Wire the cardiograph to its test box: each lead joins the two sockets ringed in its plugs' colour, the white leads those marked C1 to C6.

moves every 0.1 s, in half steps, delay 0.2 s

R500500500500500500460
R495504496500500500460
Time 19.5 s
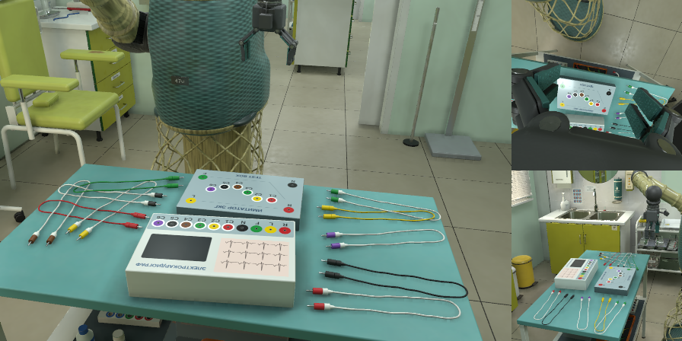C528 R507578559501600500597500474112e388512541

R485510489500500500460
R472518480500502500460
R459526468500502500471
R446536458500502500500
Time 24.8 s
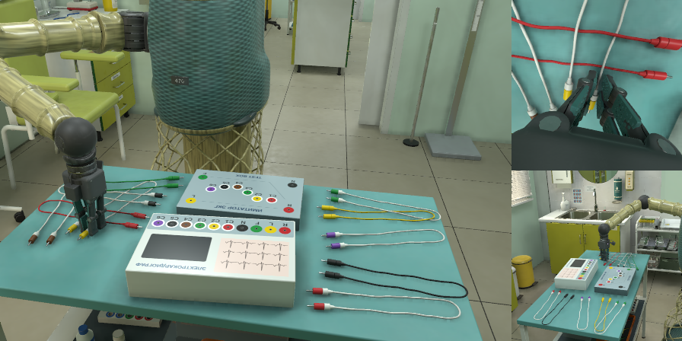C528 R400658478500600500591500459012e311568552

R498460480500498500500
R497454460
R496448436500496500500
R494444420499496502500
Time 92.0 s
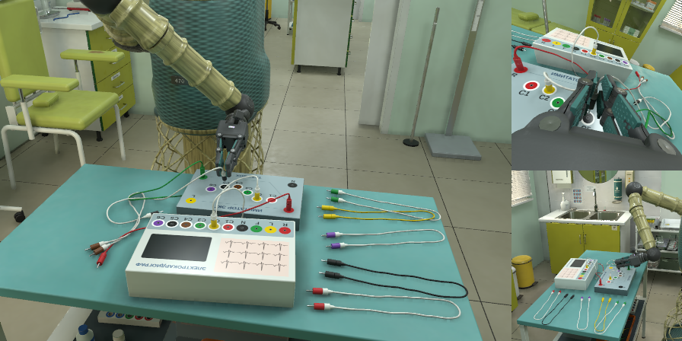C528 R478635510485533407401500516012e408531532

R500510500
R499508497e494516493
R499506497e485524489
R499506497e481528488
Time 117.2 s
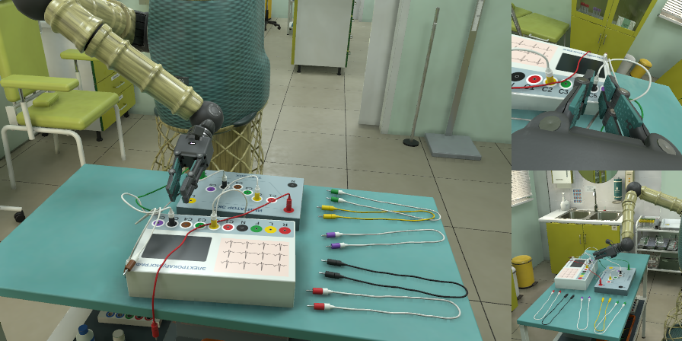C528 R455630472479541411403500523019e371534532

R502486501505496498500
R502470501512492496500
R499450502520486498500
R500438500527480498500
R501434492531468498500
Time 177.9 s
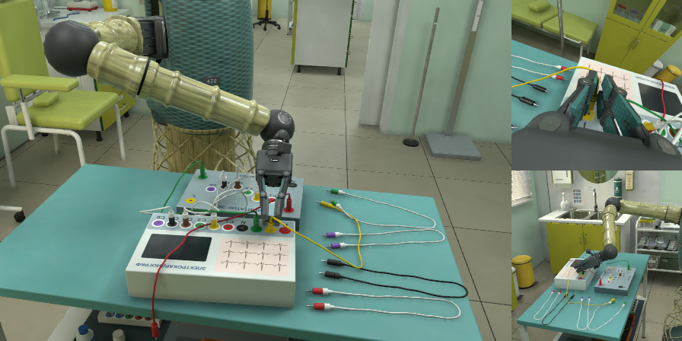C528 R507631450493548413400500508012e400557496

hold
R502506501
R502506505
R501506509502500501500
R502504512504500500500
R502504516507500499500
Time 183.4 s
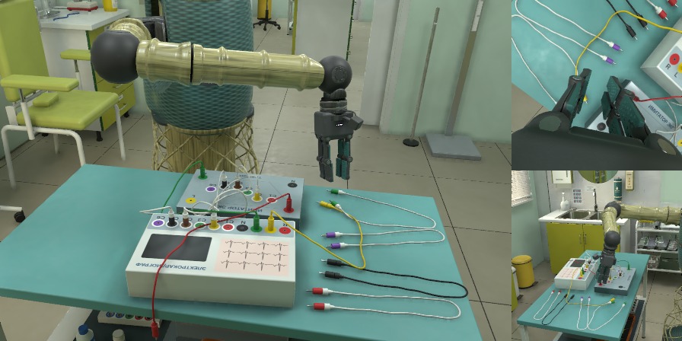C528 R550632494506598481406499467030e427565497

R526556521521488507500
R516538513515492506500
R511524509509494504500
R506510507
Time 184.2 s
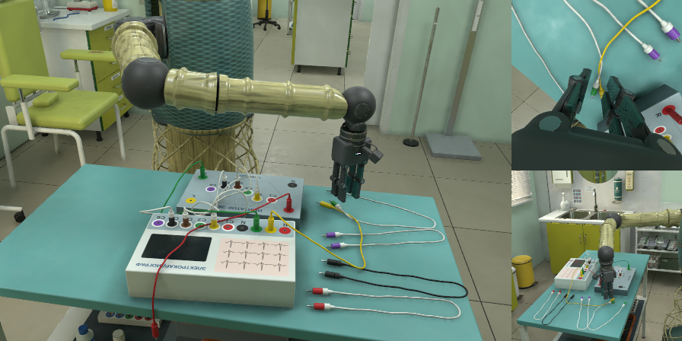C528 R557646500500600500410500457030e438576499

R495504511
R486508523500498500500
R479512537500494500500
R473516550500494500500
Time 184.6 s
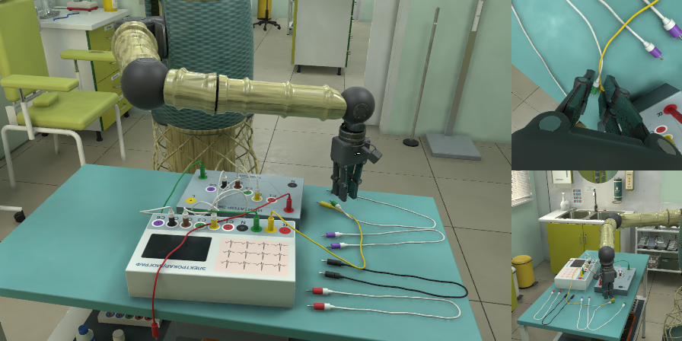C528 R556647502500600500410500457019e436576498

R470518557500494500500
R471520555500494500500e477516493
R476524542502494501500
R485530526502496501500
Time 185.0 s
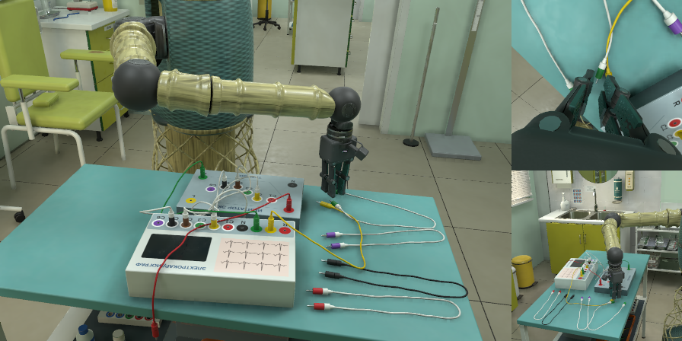C528 R550650513500600499412500452019e432578497

R495532513
R498530504
R504520491500502500500
R510508480500506500500
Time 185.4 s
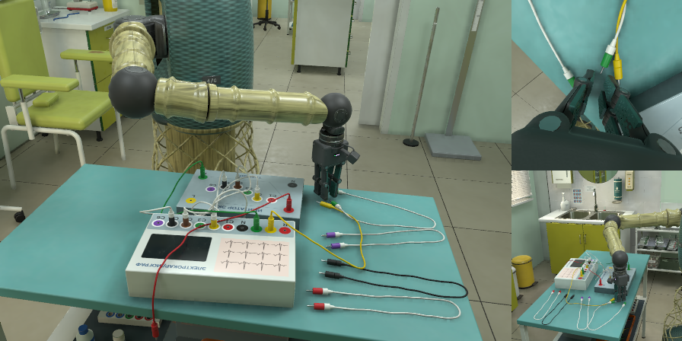C528 R548657517500600500413500451019e431582497

R515502474500508500500
R516500472500508500500
R515500469500506500500
R515500469500504500500
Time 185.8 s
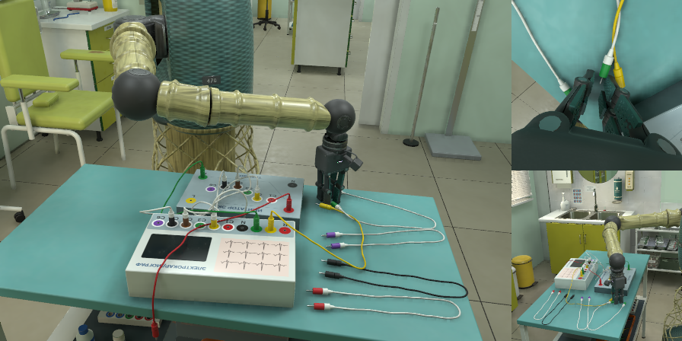C528 R550658512500600500411500455019e433582497

R515500469
R514500471
R514500471
R514500471
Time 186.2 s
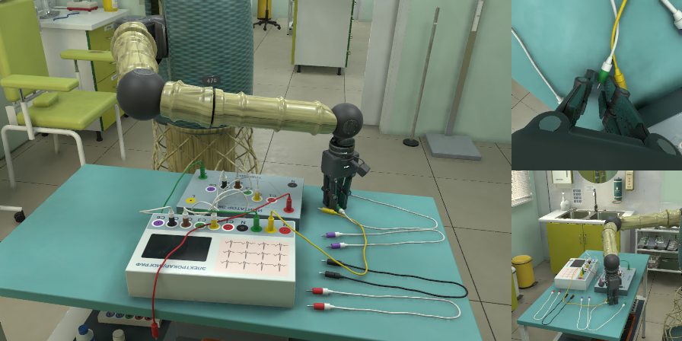C528 R553658505500600501410500457019e435582498

R512502475
R510502480
R505502487
hold
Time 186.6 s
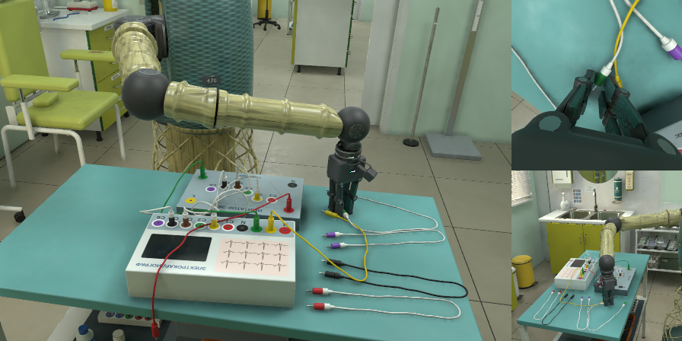C528 R556658500500600501410500457019e437582499

R500502500498500499481
hold
hold
hold
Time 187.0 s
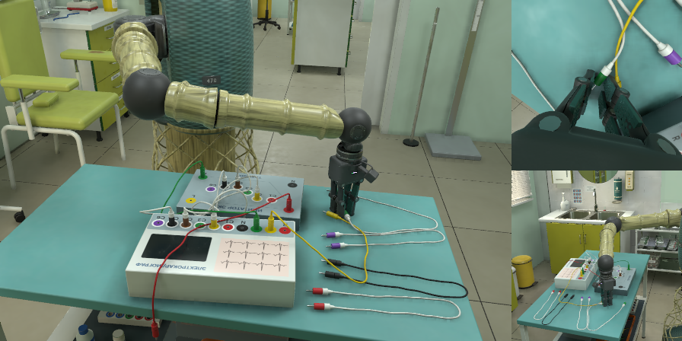C528 R556658499500600500410500457012e438582499

hold
hold
R499488502
R497478503e493496495
R493472501500494500500
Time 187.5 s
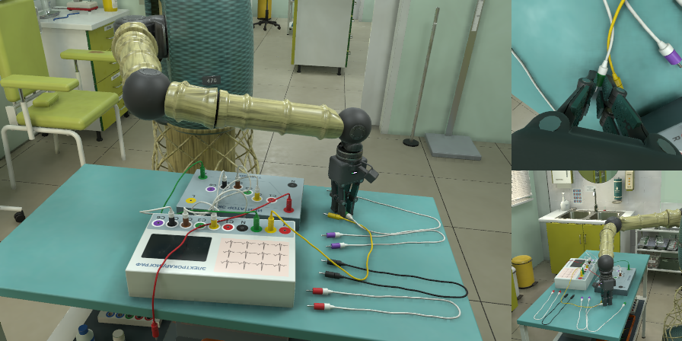C528 R556658499500600500410500457012e437582499

R491476496500486500500
R488484487500476500500
R483496482502468501500
R479500476502464501500
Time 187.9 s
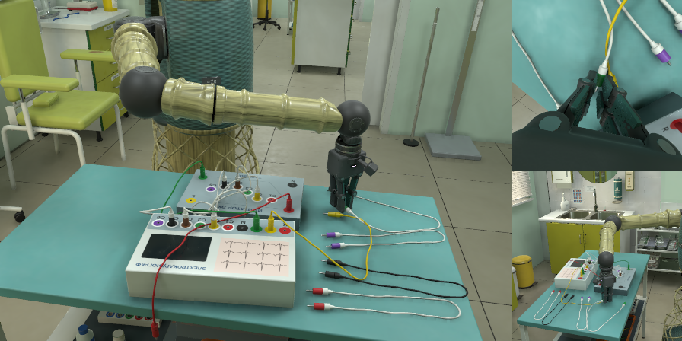C528 R554653499500600500413500450011e435580498

R478500476500460500500
R478498476498458499500
R479498476500460500500
R478500474499460502500
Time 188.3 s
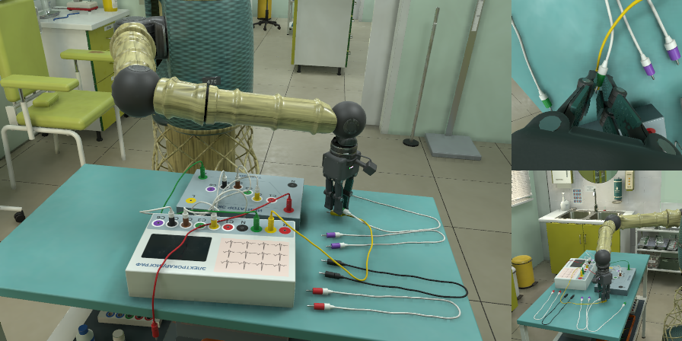C528 R550653494500600500431500428011e430580497

R478500474499458502500
R478498476500458500500
R478498476500460500500
R481500477500464500500
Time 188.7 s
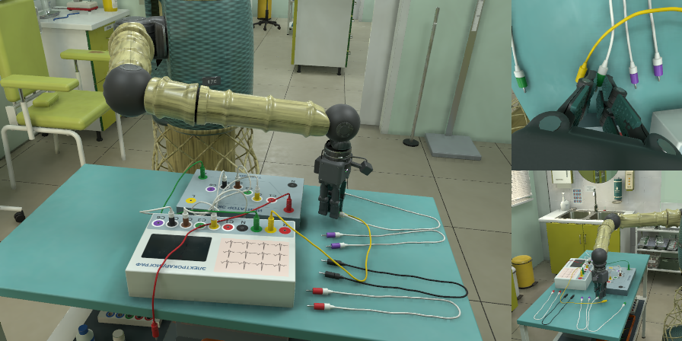C528 R545653488500600500456500410011e426579496

R484504481500470500500
R489514489500482500500
R495524496500490500500
R498526499e500522500
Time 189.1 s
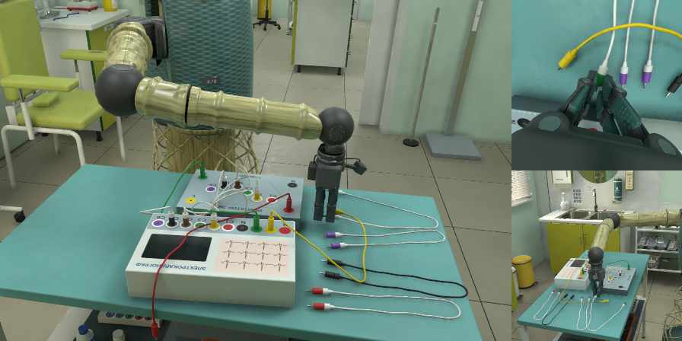C528 R541653484500600500480500402011e423580495

R500522500500498500510
R500512500500500500509
hold
hold
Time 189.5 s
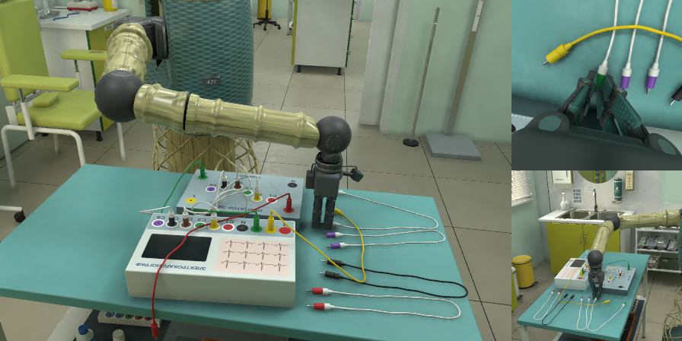C528 R541658483500600500483500401021e423583495

R502498501
R502488501
R502474501
R507458503500502500500
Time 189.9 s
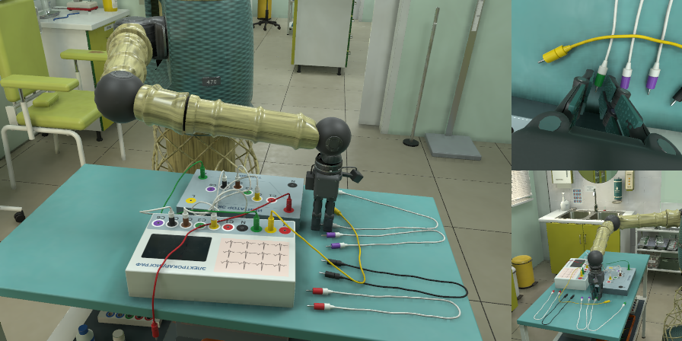C528 R541658483500600500483500402021e423583495

R515450506500506500515
R539456511500516500500
R558468517500524500500
R565478520500526500500
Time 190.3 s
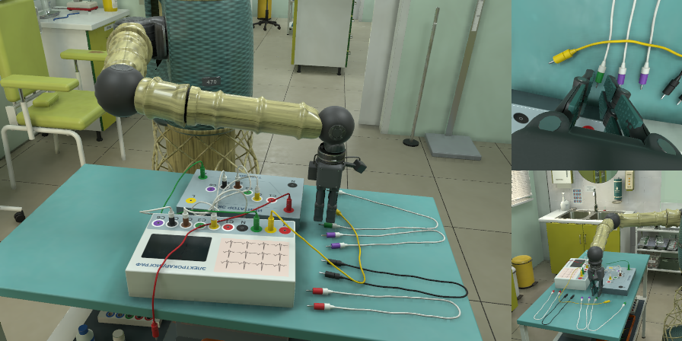C528 R543649484500600500479500402029e426577496

R560484518500524500500e557496515
R542490513498518499500e540502508
R527494509498510499500
R512496503500504500500
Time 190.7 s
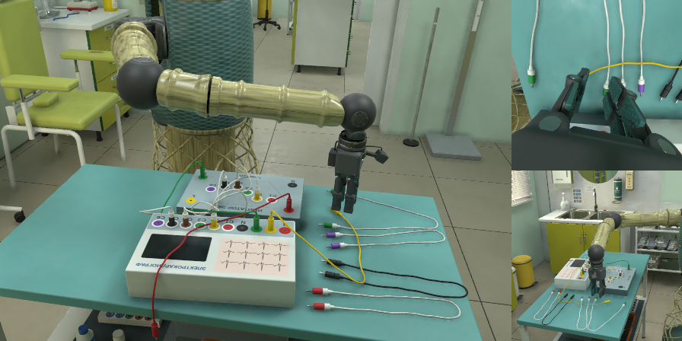C528 R557644488500600500461500408036e438576499

R504500502500502500500
hold
R500500500
R500500500500500500496
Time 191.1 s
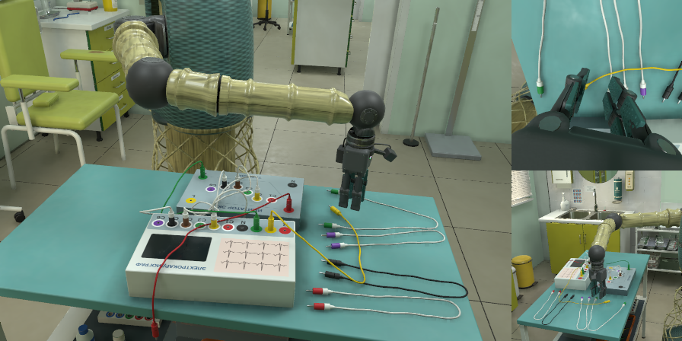C528 R559644488500600500458500409036e440576499

R499502502500508500500
R498502506500516500500
R496504509500526500500
R494506510500536500500
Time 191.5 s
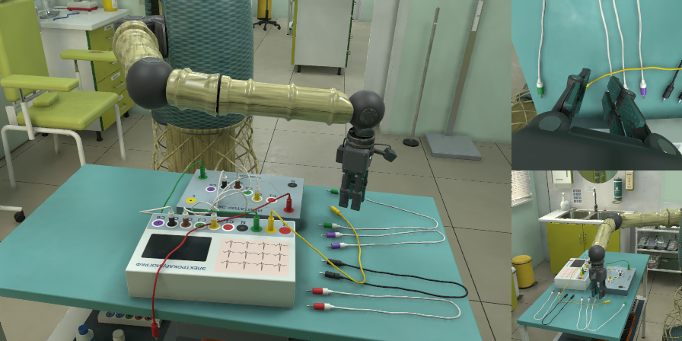C528 R559644489500600500455500411032e440576499

R493508512500546500500
R492508514500552500500
R493506512500548500500
R494504510500540500500
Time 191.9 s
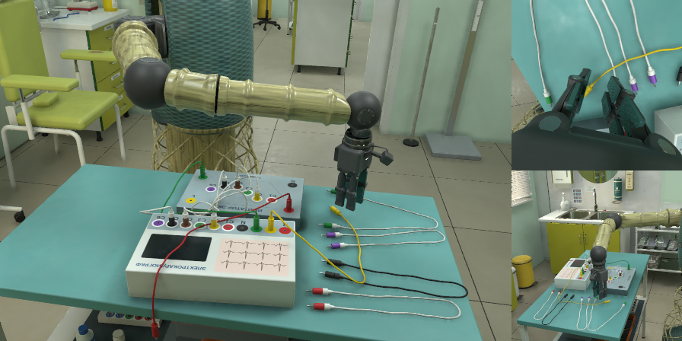C528 R557646491500600500431500428032e438576499

R497504507500528500500
R498504506500518500500
hold
R499500502500502500500
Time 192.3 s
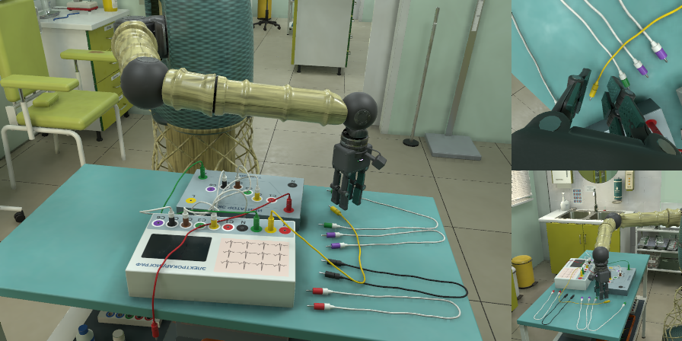C528 R556647493500600500414500449032e437576499

hold
hold
R498508499500500500489
R496520498e497518497
R494530498
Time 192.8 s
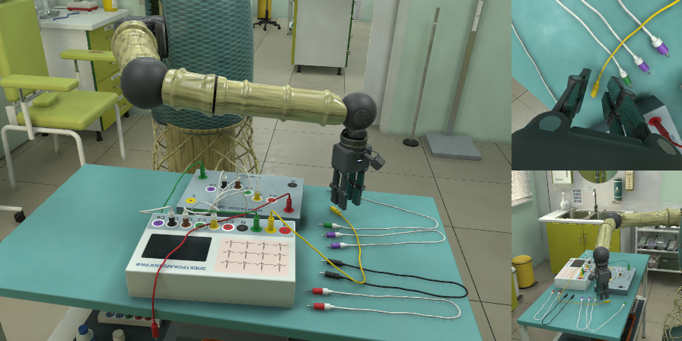C528 R556647493500600500413500451032e437576499

R496532498
R498530499
R499528502
R500524500
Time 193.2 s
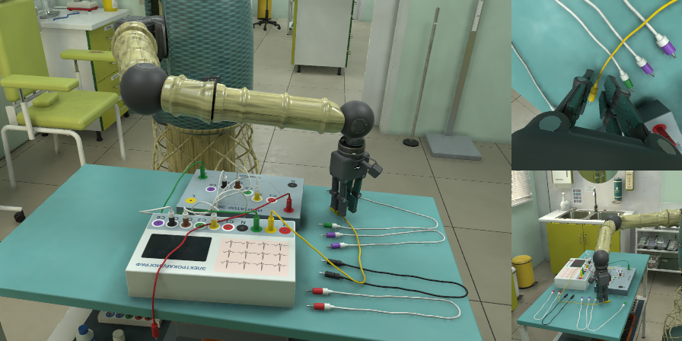C528 R555654493500600500413500451021e437580498

R500518500
R500510500
hold
R500502500500500500479
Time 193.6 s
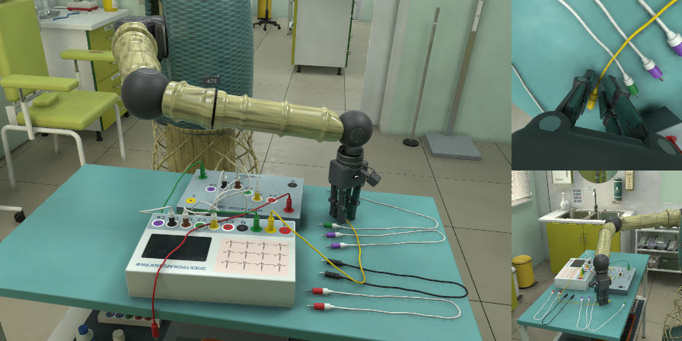C528 R555658493500600500413500451021e437582498

hold
hold
hold
hold
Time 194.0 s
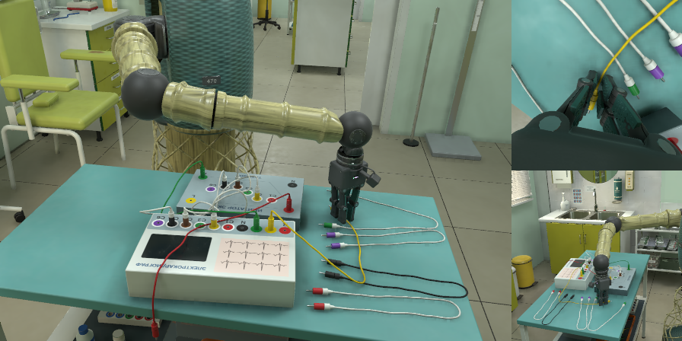C528 R555658493500600500413500451012e437582498

hold
R500488500
R498474499500498500500
R495452496496494498500
R491438490492490494500
R485422483485482489500
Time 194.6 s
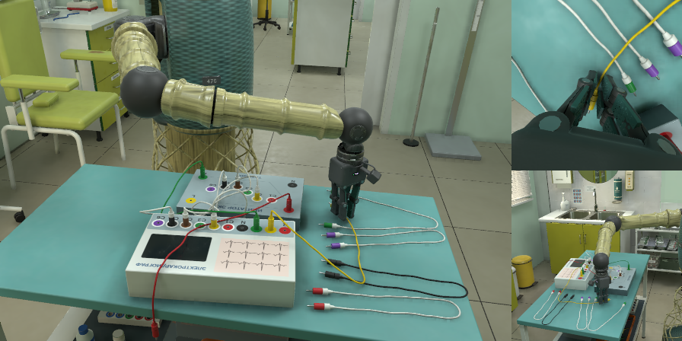C528 R555653492500600499414500449012e436579498

R479410476480474485500e442454489
R472404473479468483500
R465406470480466481500
R452414465479466478500
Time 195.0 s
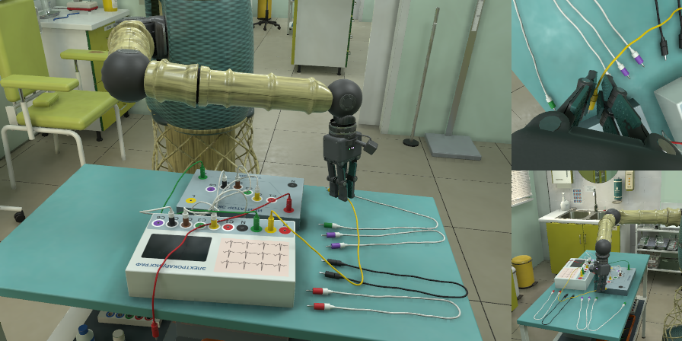C528 R549632487514598485427500432012e424569496

R435430463480464475500
R422450459481464473500
R411466459483466473500
R405476463486468475500e346540512
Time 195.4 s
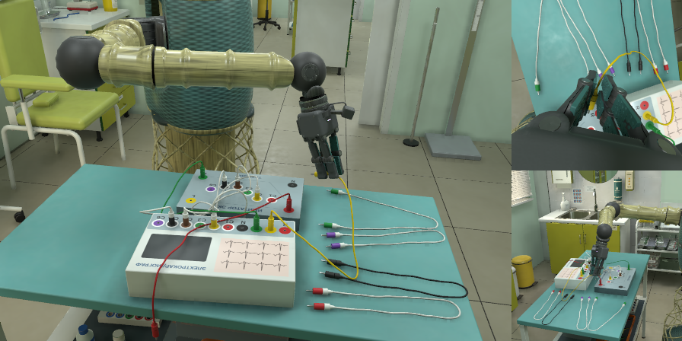C528 R535618479537590477447500415012e398564495

R403482467489470474500
R400488476489474474500
R397490488491478475500
R396496505493482475500
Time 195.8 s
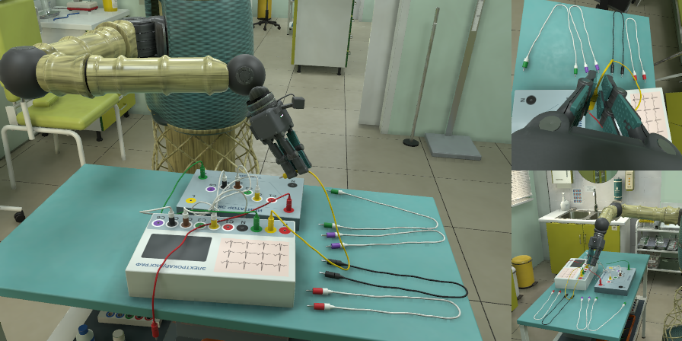C528 R516615473556580478464500407012e365572499

R398502517494484478500e366544557
R401508526495488481500
R402510533497492481500
R401510535497494481500
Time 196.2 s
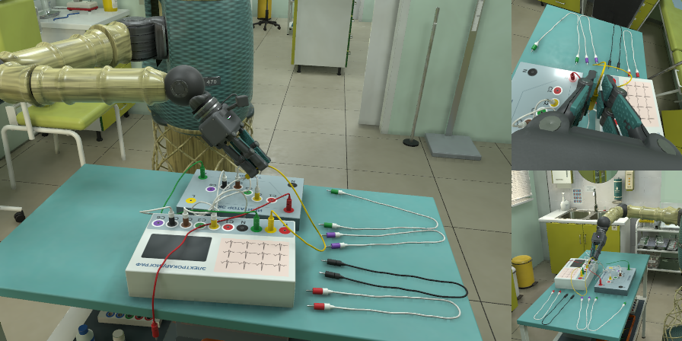C528 R491615477572567481476499403012e336581512

R405512537499494482500e394532584
R412516540499492482500
R424524542498492484500
R445536549498494484500
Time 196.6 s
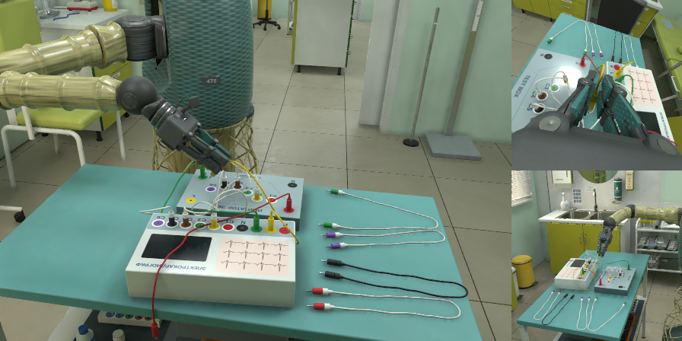C528 R472617484580557483479500402012e312586530

R464546552499496487500
R479554541500498489500
R488554523499498493500
R495544511
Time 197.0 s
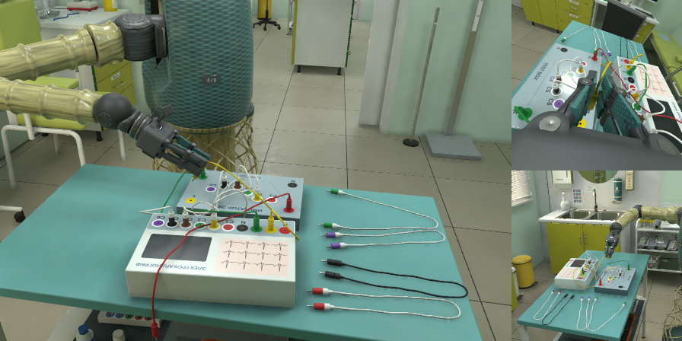C528 R463626494586548485482500402012e301590543

R500530504
R501514503500500500500
hold
R500500500
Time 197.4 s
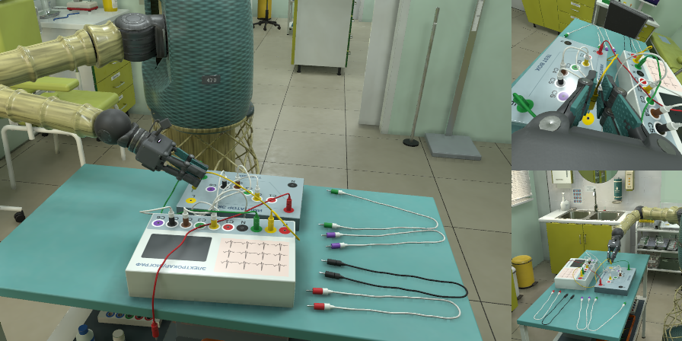C528 R462633495587547485483500401012e300592544

hold
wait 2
R497506497
R494512493
R495516496
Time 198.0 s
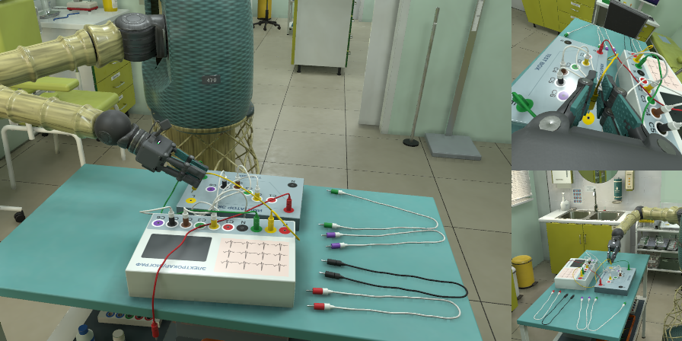C528 R462634495587547485483500401012e300592544

R498516499
R503512499
R503508499
R503506499
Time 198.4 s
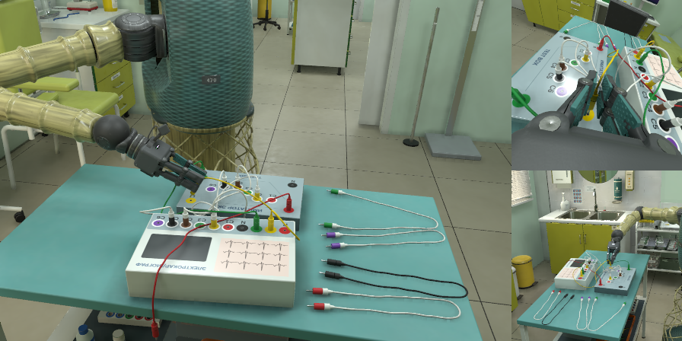C528 R461637494587547485483500401012e300593544

R503506499
R503506499
R502506501
R502506501
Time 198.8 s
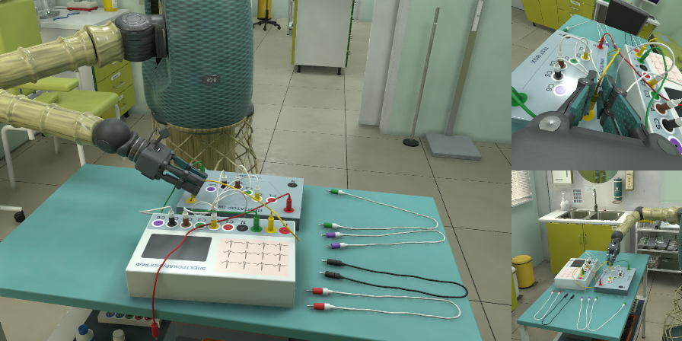C528 R462638494587547485483500401012e300594544

R502506501
R500504500
R496504500
R493502501499500502500
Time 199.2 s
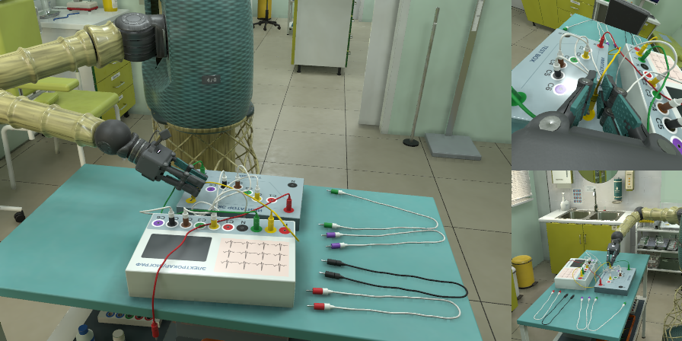C528 R462639494587547485483500401012e300594544

R488502502500500504500
R486502503501500507500
R484504502503500510500
R484504502503500510500
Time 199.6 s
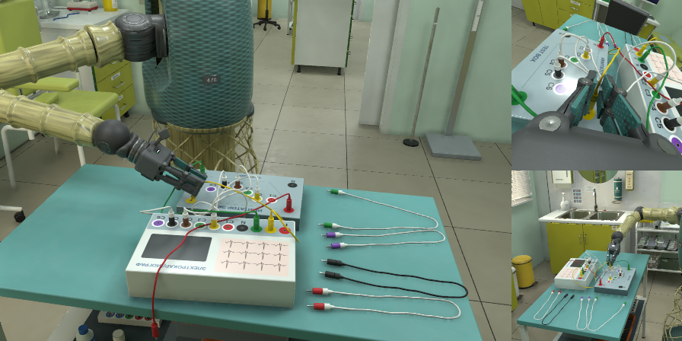C528 R461639494587547485483500401012e300593545

R487506501
R488508502501500507500
hold
R493506501
